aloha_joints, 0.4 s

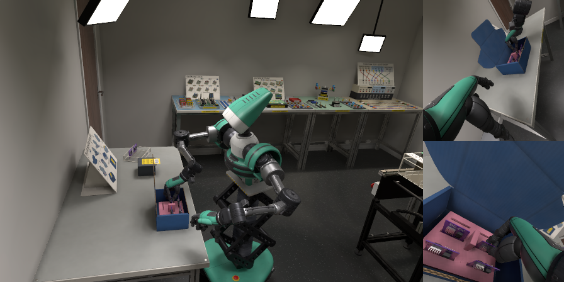R joints 94 12 -92 100 44 -98 106, 504 52 921, 10 0 -100, 94 -33 9, 0, tips 15 36 125, 24 49 125, 6 52 125, -10 43 56, -22 42 51. L joints 57 77 -29 73 121 -87 -65, 491 458 1023, 9 -18 -98, -48 85 -20, 96, tips 15 12 123, 23 -106 124, 6 -106 125, -10 -40 66, -21 -39 60. Torso joints 228. Base. Camera 935 1327 1845, -42 -82 -40, -90 43 7
[0.987, 1.341, -0.514, 1.272, 2.112, -1.523, -1.142, 1.00, 0.015, 0.012, 0.123, 0.023, -0.106, 0.124, 0.006, -0.106, 0.125, -0.010, -0.040, 0.066, -0.021, -0.039, 0.060, 1.636, 0.213, -1.608, 1.747, 0.769, -1.719, 1.846, 0.00, 0.015, 0.036, 0.125, 0.024, 0.049, 0.125, 0.006, 0.052, 0.125, -0.010, 0.043, 0.056, -0.022, 0.042, 0.051, 0.228, 0.000, 0.000, 0.000]

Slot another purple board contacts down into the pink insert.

[0.989, 1.339, -0.514, 1.271, 2.110, -1.524, -1.142, 1.00, 0.015, 0.012, 0.123, 0.023, -0.106, 0.124, 0.006, -0.107, 0.125, -0.010, -0.040, 0.066, -0.021, -0.039, 0.060, 1.633, 0.213, -1.611, 1.746, 0.768, -1.716, 1.846, 0.20, 0.015, 0.028, 0.124, 0.025, 0.064, 0.125, 0.006, 0.064, 0.125, -0.010, 0.041, 0.060, -0.021, 0.041, 0.054, 0.228, 0.000, 0.000, 0.000]
